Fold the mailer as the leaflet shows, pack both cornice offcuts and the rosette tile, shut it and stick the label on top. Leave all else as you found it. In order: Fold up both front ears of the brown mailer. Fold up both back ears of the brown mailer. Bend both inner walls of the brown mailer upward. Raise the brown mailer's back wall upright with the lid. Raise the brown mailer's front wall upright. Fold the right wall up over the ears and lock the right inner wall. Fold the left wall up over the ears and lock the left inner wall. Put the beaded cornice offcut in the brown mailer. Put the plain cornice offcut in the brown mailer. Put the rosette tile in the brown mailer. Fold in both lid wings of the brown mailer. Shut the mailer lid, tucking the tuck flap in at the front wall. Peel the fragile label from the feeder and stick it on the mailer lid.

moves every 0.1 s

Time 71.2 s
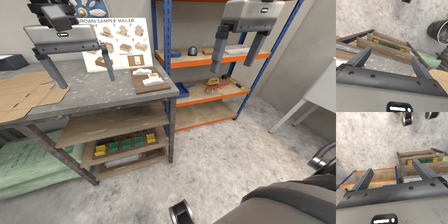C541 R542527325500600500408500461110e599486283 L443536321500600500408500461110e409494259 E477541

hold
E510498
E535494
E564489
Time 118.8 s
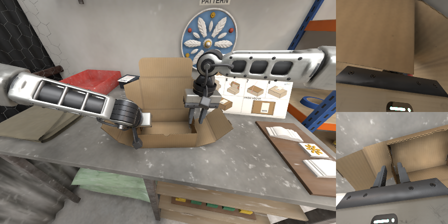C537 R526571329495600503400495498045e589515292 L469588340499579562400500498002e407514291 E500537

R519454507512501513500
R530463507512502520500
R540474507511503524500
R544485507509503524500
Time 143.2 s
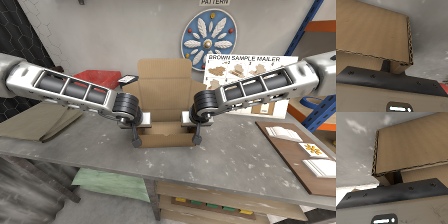C537 R524590338498589546400501495009e586509292 L469590336498588548400499496010e409509291 E500537

hold
hold
hold
hold
hold
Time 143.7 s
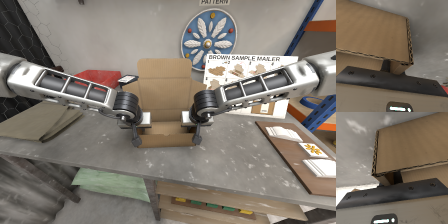C537 R524590338499589546400501495009e586509292 L469590335498589546400500496010e409509291 E500537

hold
R500495502500500500500 L500511500500500500504
R500490502500500499500 L500501500
R500490502 L501499501
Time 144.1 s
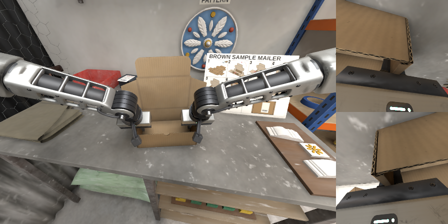C537 R524587337500589546400502495009e586508291 L469589334499589545400501496009e408509290 E500537

L500499500
L500501500500500502500
hold
L499502500
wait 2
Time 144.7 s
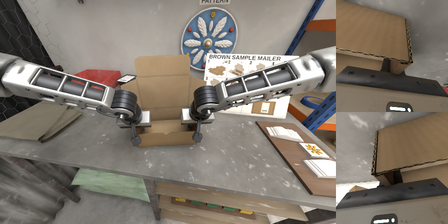C537 R524587337500589546400503495009e586507291 L469589335500589545400502496009e408509289 E500537

R499499499 B500500496
B500500483
B500500466
R500499500 L501502500500500502500 B500500450
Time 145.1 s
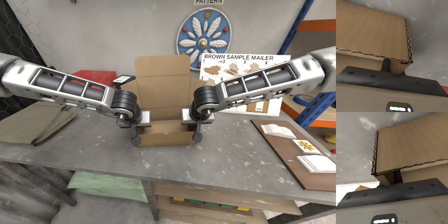C537 R524587337500589546400503496009e586507291 L469589335500589545400502496009e408509289 E500537

B500500440
R500499499 L501502500 B500500434
R500499499 B500500435
B500500441
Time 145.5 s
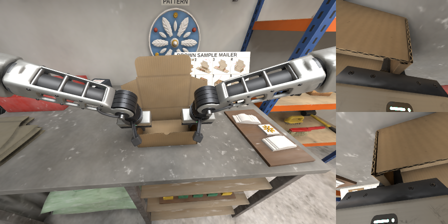C537 R525587337500589546400503496009e586507290 L470589335500589545400502496009e408509290 E500537

R498499500499500501500 B500500452
B500500468
L498502500 B500500486
R497499499 L498502499
